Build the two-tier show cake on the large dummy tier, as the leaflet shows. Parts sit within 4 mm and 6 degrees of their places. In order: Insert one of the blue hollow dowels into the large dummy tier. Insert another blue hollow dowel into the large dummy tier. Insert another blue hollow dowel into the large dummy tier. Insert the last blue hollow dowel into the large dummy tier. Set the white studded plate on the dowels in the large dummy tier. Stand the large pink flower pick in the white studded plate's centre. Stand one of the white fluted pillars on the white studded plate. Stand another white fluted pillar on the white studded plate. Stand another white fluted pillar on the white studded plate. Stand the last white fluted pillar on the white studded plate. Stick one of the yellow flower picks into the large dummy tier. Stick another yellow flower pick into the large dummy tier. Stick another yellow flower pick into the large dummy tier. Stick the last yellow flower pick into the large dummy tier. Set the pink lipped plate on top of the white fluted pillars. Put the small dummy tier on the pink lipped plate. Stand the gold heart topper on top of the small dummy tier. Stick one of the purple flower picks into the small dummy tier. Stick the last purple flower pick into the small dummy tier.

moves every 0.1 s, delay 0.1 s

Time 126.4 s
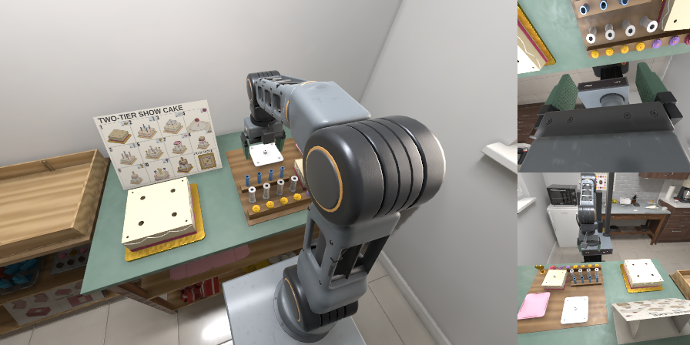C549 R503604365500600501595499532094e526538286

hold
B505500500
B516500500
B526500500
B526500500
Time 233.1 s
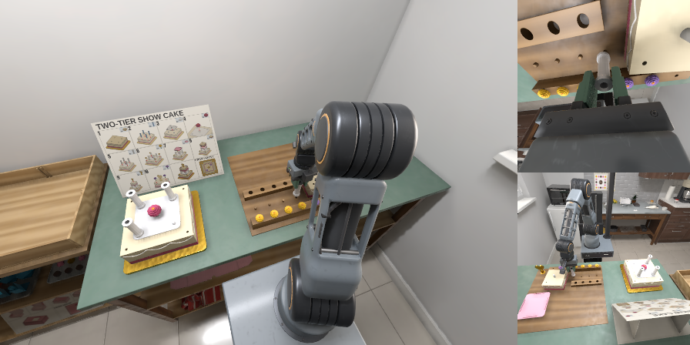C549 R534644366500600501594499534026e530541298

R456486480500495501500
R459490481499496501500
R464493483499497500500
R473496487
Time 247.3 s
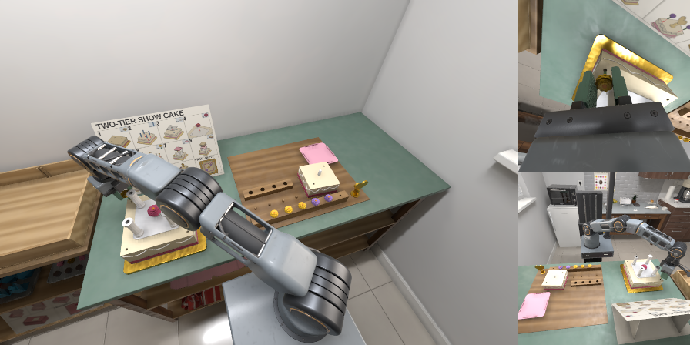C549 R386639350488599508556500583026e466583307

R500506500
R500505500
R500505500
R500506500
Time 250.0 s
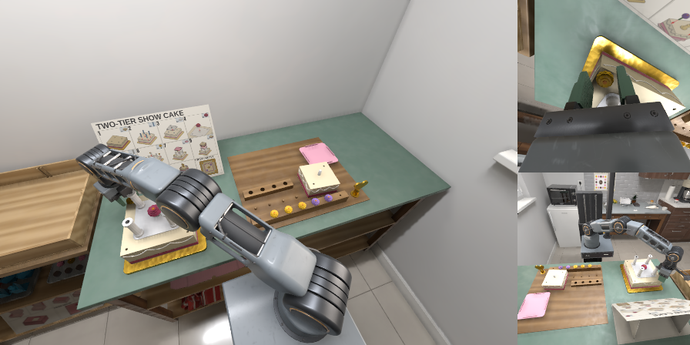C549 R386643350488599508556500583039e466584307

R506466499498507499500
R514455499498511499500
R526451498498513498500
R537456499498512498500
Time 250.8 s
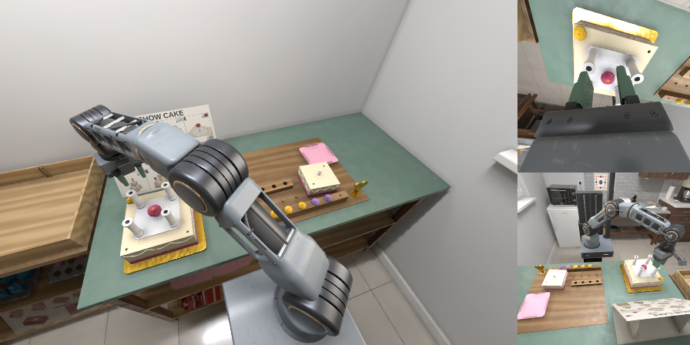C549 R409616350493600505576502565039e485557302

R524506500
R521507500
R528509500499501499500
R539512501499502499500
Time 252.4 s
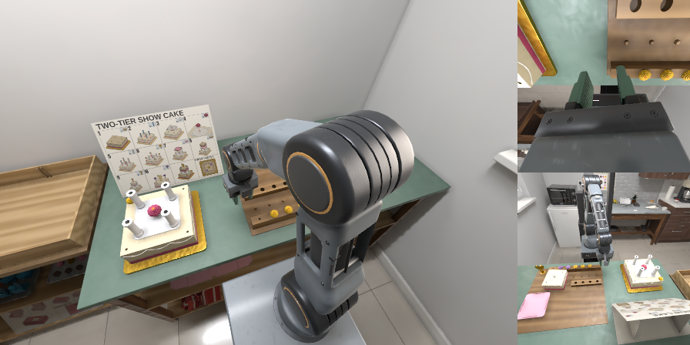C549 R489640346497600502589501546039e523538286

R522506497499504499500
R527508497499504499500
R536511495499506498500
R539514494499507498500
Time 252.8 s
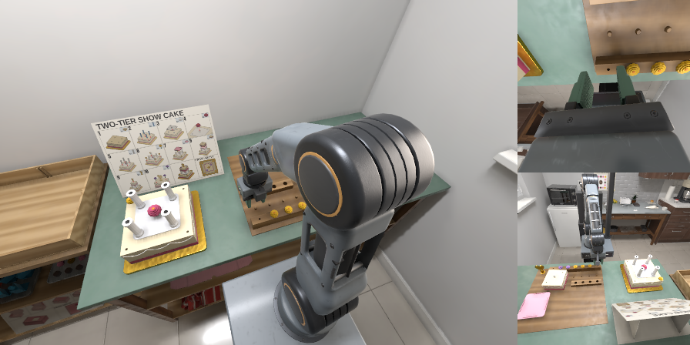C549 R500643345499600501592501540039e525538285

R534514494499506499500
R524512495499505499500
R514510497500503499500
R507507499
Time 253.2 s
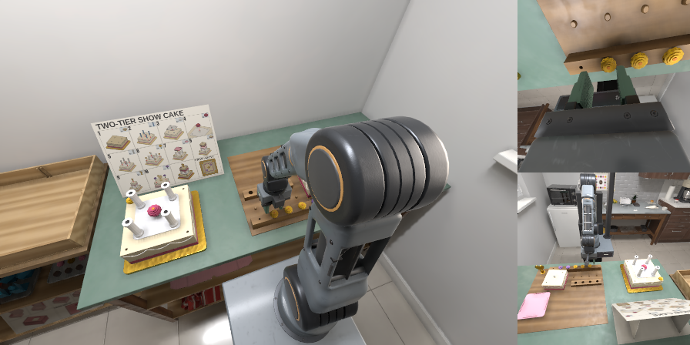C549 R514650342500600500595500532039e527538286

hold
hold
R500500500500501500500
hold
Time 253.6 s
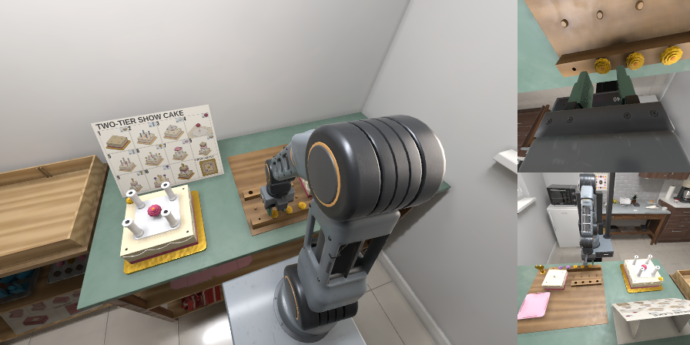C549 R514650342500600500595500531039e527538287

R500502500
R499507500
R498511500
R498514501
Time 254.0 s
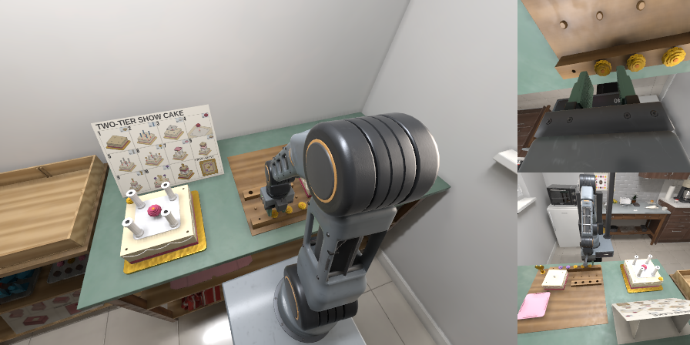C549 R514653342500600500595500531039e526539289

R499514501
R500512500
R500509499
R500506500
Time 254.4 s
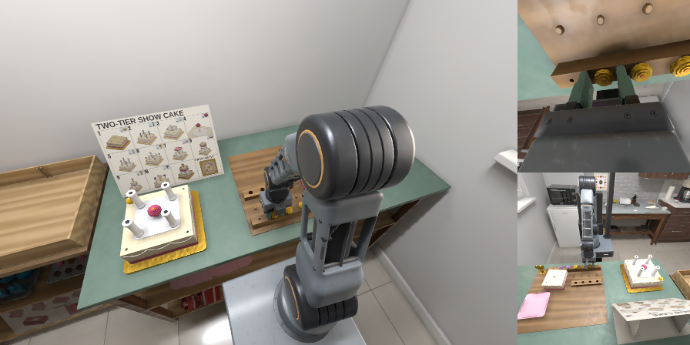C549 R514659342500600500595500531039e525540294

R500503501
hold
hold
R500500500500500500481
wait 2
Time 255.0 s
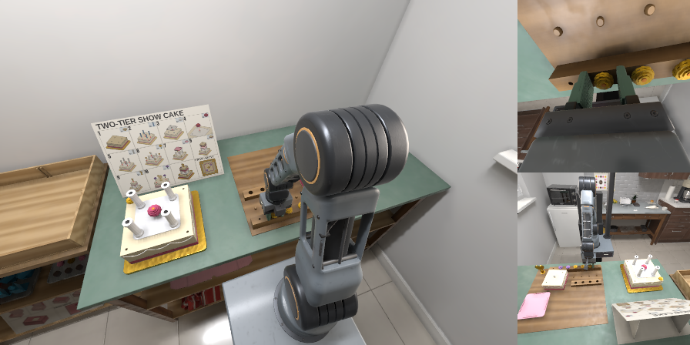C549 R514660342500600500595500531038e524540295

hold
hold
hold
R500499500
R500493500
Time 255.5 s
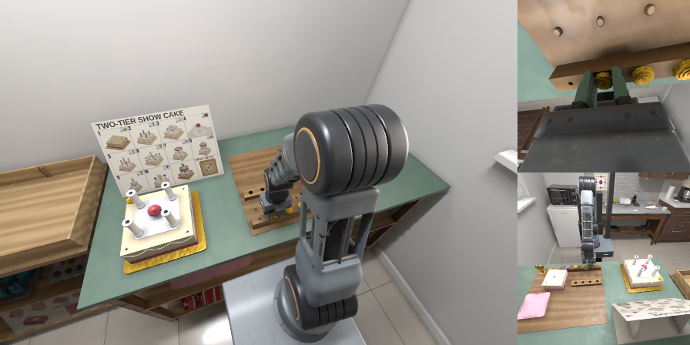C549 R514659342500600500595500531026e524540295

R500486500
R500481500
R500479500
R497478500500501500500
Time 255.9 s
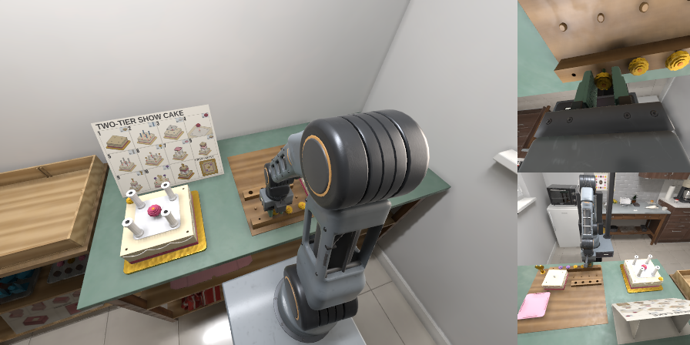C549 R513650342500600500595500531026e526538288

R493479501500502500500
R481480504500504500500
R469481508500505500500
R467486509500504500500
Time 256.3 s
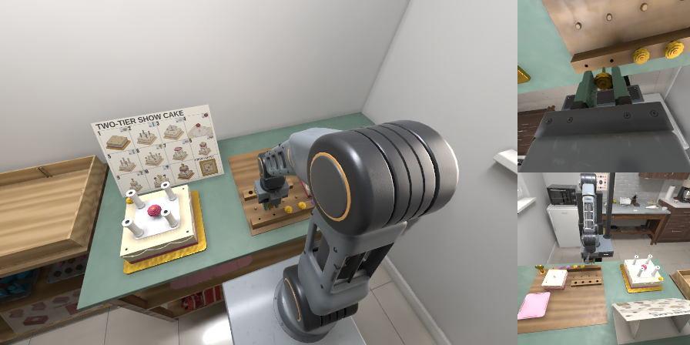C549 R504642344501600501597499525026e526538283

R472492508499503501500
R477496507499503501500
R479497506500503500500
R469495508500504500500
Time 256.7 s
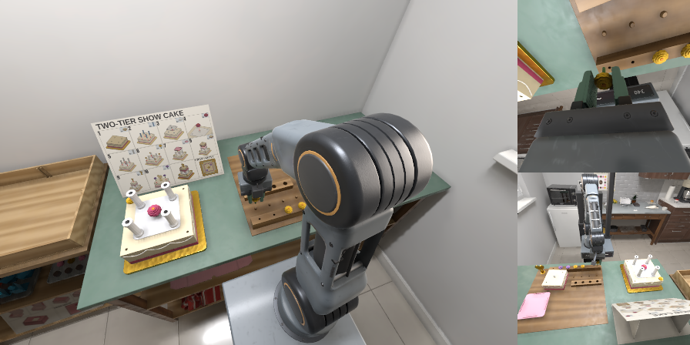C549 R495640347500600500598500521026e523538287

R455493513500505501500
R444493516500506501500
R440493516500507500500
R441495515500507500500
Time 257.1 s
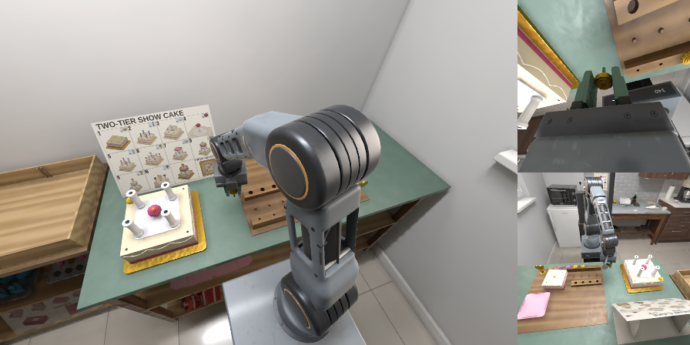C549 R472637353501600500599499512026e514542295

R445497514500507501500
R454498511500506501500
R463498509500504501500
R473499507501503501500
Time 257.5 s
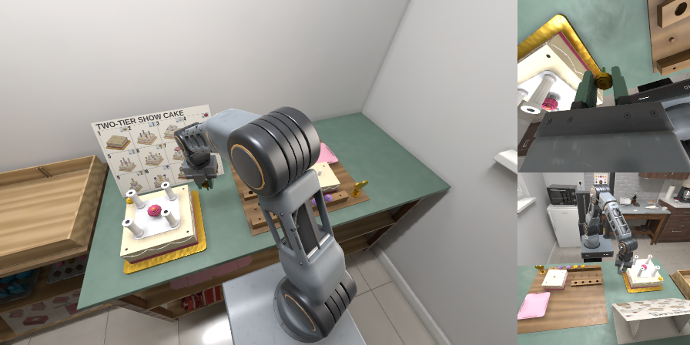C549 R451635358500600500600500503026e502548303

R480500505501503501500
R477500505500503500500
R469501507500503500500
R466504508500504500500
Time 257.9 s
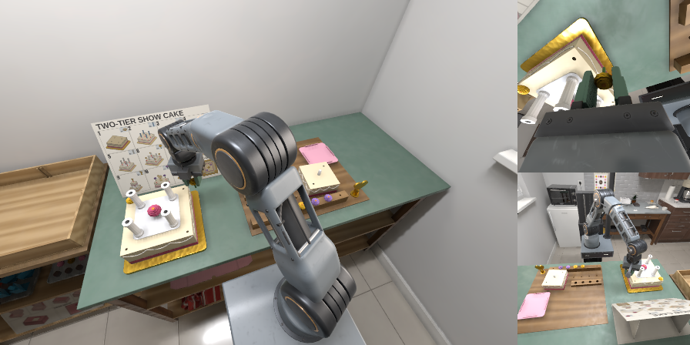C549 R438636361500600500600500498026e496553306

R470506507500505501500
R480507505500504501500
R490507502
R496504501
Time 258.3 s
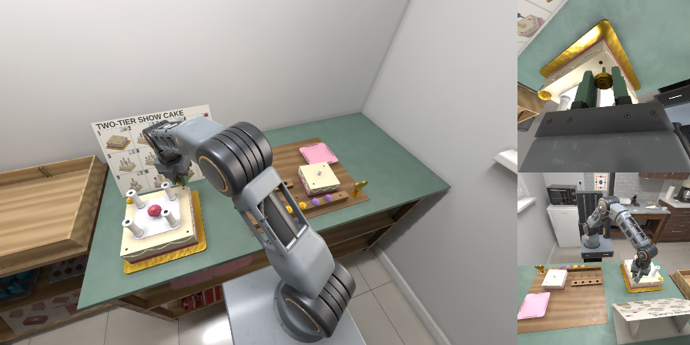C549 R430638363499600500600501493026e489559310

hold
R500500500500501500500
hold
hold
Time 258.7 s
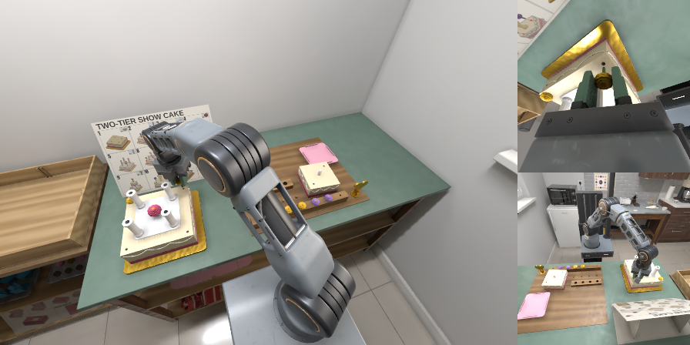C549 R430639363499600500600501492026e489559310

hold
R500502500
R500505500
R500506501500499499500
R499505501
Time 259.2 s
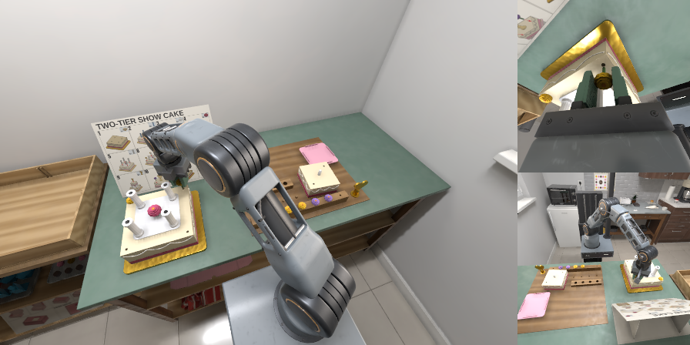C549 R430640363500600500600500493026e488560310

R499505500
R500506500
R500506500
R500506500
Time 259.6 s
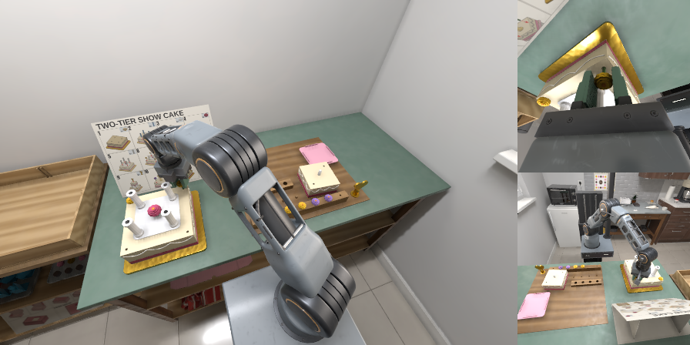C549 R430643363500600500600500493026e488561311

R500505500
R500505500
R500505500
R500506500
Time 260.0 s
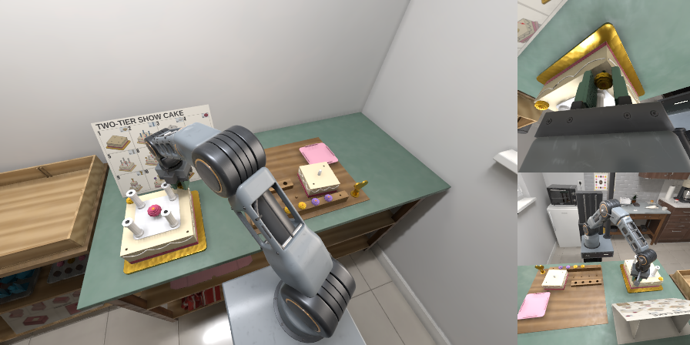C549 R430645363500600500600500493026e487561311

R500506500
R500505500
R500505500
R500505500
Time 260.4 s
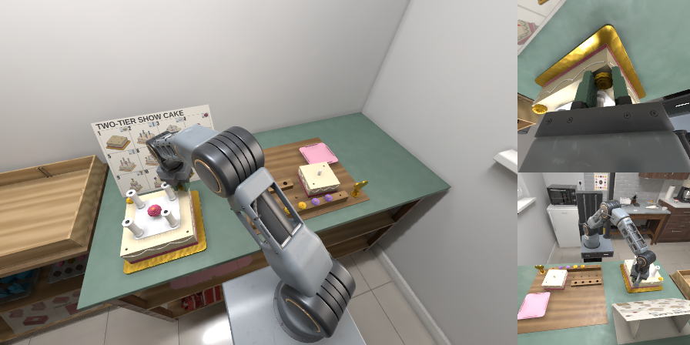C549 R429648363500600500600500493026e486562312

hold
hold
hold
R500500500501500500513
hold
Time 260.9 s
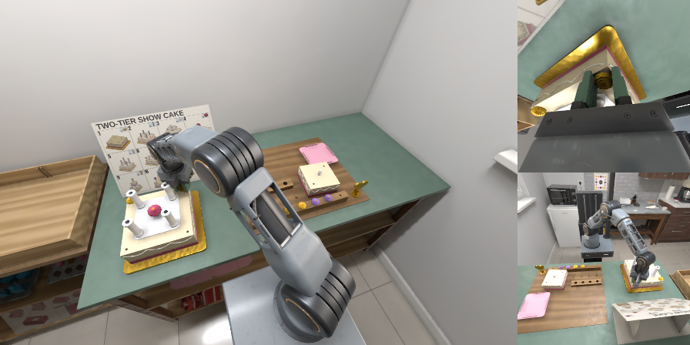C549 R429648363500600501600500493026e486562312

hold
hold
hold
hold
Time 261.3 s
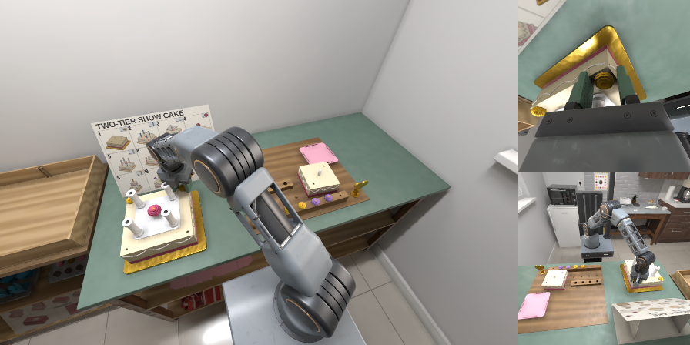C549 R429648363500600501600500493039e486562312

R501497500
R501490500
R501485500
R501483500499498500500
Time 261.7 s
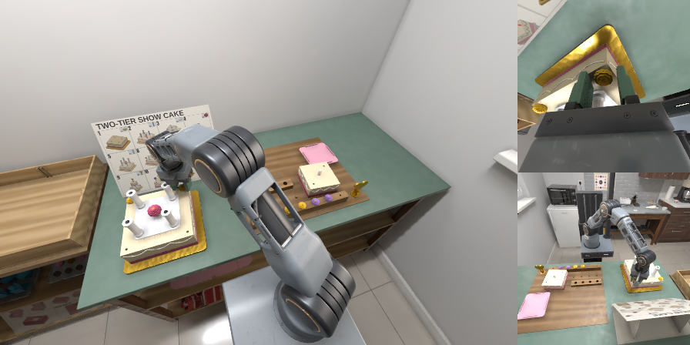C549 R430645363500600501600500493039e487561311

R508484499500494500500
R524486496500489500500
R536489494500486500500
R536495494500488500500
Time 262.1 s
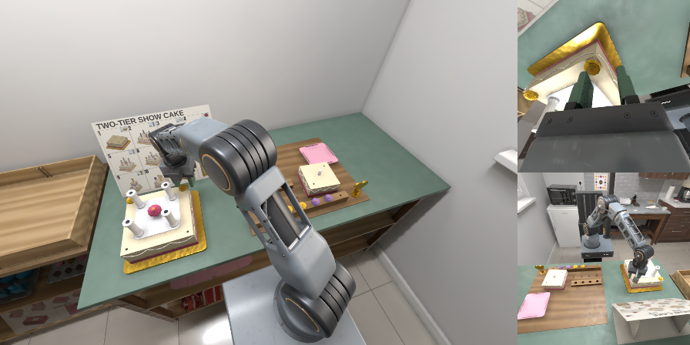C549 R439639362500600501600500508039e494554308

R530500495500490500500
R523501496500493500500
R523502496500493500500
R533503494500490499500
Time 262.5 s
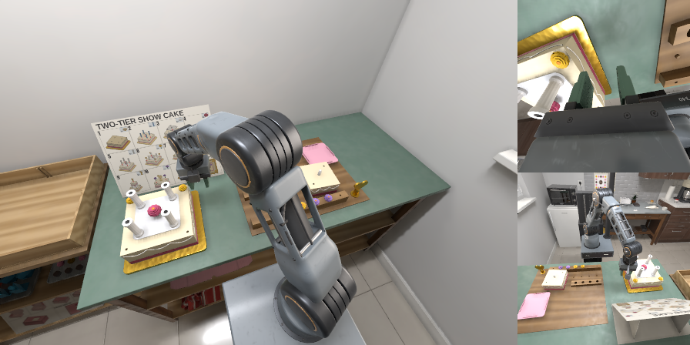C549 R451639360499600501598500521039e501549304

R546504492500486499500
R557505490499482500500
R562507489499480500500
R563507488500479500500
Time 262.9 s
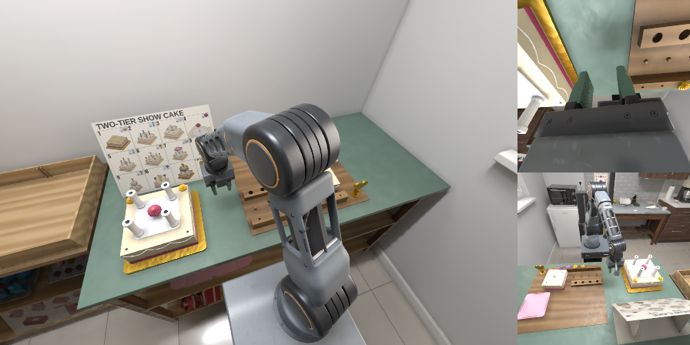C549 R478642355499600500587500549039e513543298

R560506489500479500500
R554505490500481499500
R545505492500484499500
R534504494500487499500
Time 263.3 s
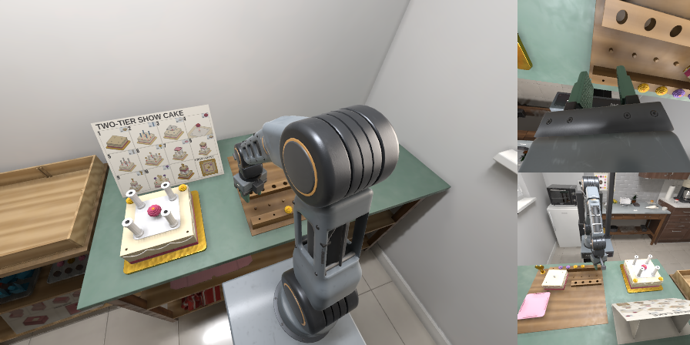C549 R499644351499600500571500570039e522539292

R527503496500490499500
R522502497500492499500
R525503496500491500500
R534505495500487500500
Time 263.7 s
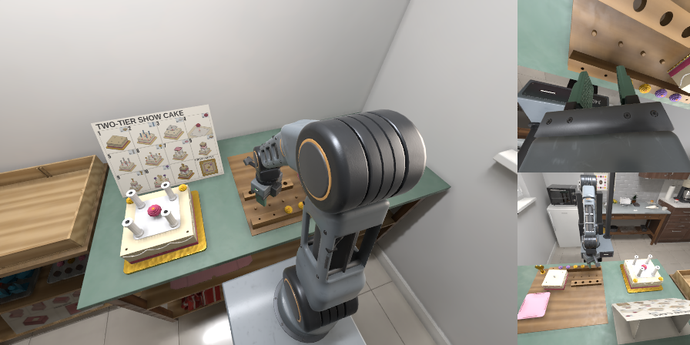C549 R509645349499600500562500579039e526539289

R540507493500486499500
R536508494500488499500
R527509496501491500500
R517508498
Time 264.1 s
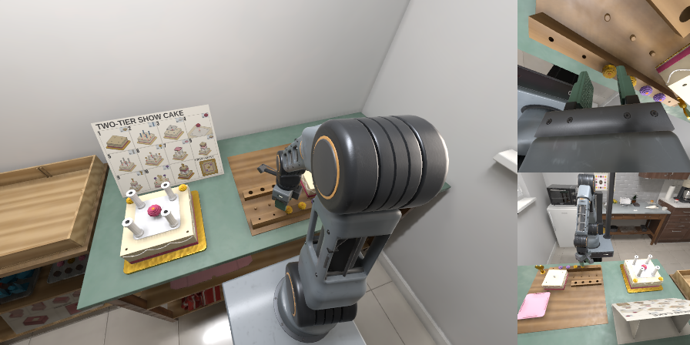C549 R524649347499600501546500589039e529538288

R509506499500499499500
hold
hold
hold
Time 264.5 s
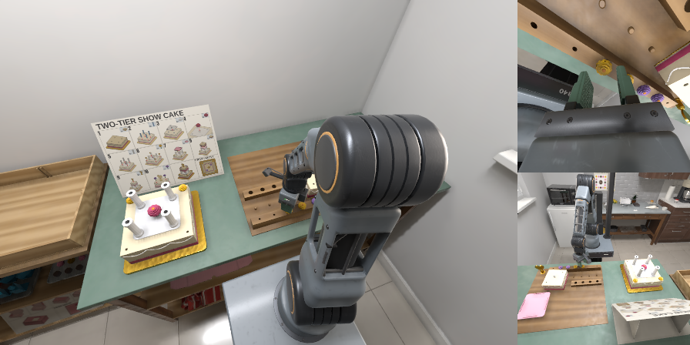C549 R526651346500600501545500589039e529538289

R501508500
R501515500500499500500
R501517500
R500516499
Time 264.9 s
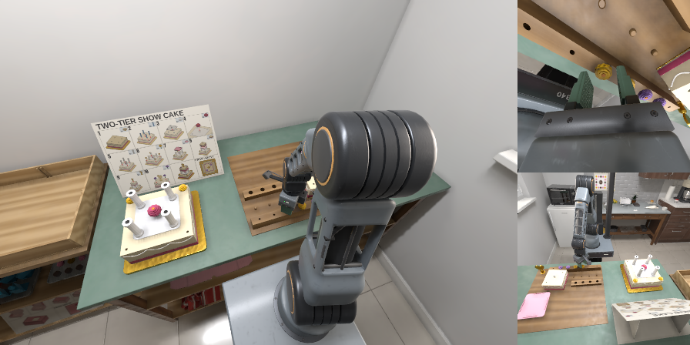C549 R527656346500600500544500590039e529540294

R500512499
R500507500
hold
hold
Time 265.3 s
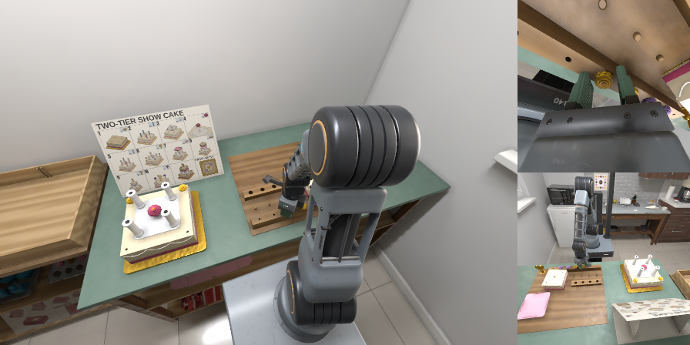C549 R527659346500600501545500590039e529541297

hold
R500500500499500500481
hold
hold
hold
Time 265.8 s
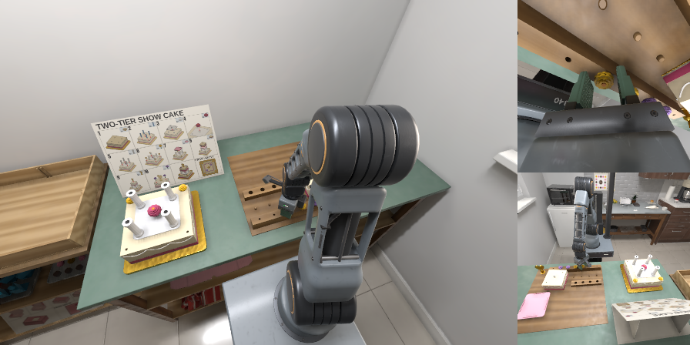C549 R527659346500600500545500590038e529541297

hold
hold
hold
hold
R500496501501500500493
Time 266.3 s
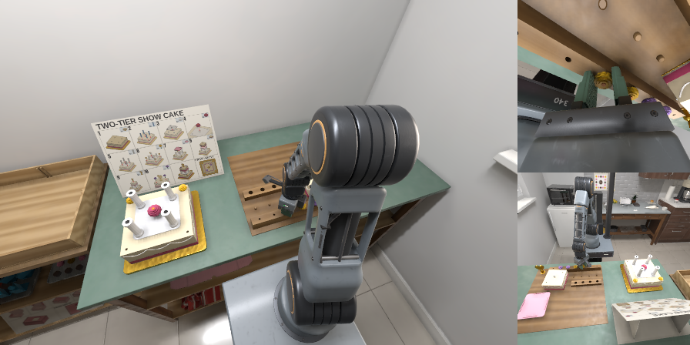C549 R527659346500600500545500590026e529541297

R500488501501500500504
R500482500
R500479500
R499478500499499500500
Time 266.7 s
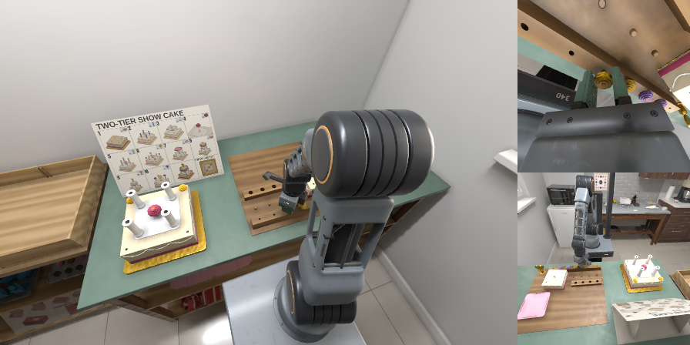C549 R527652346500600501545499590026e529539291

R498478500499496500500
R489476500500491500500
R474471499500485500500
R465472498500482500500
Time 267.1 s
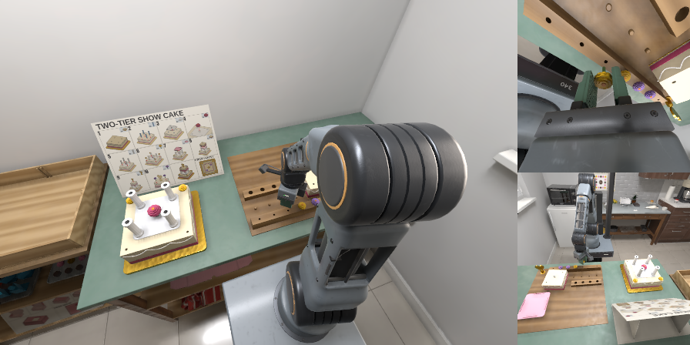C549 R521641346500600501532499595026e529537281

R463480498500483500500
R468487498499487501500
R476492498499491501500
R478494498500492501500
